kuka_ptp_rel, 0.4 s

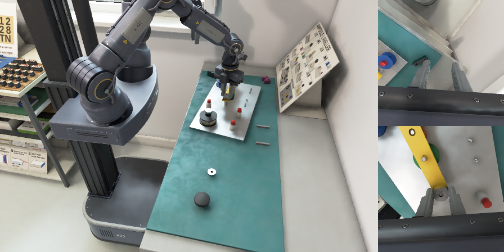R joints -59 74 -40 75 30 54 140, 469 116 78, 0 1 -100, 86 -51 0, 25. L joints -13 1 -47 121 -21 49 8, 290 401 190, 0 0 -100, -48 87 0, 38. Torso joints 529. Base. Camera 461 -833 714, -12 74 -66, 99 16 0

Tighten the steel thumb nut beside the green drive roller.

R: PTP_REL {A1 -1.14, A2 1.04, A3 -2.38, A4 -0.04, A5 2.83, A6 0.86, A7 11.23}
R: GRIP(40.2)
L: PTP_REL {A1 -0.02, A2 -0.05, A3 0.01, A4 0.03, A5 -0.05, A6 0.01, A7 0.05}
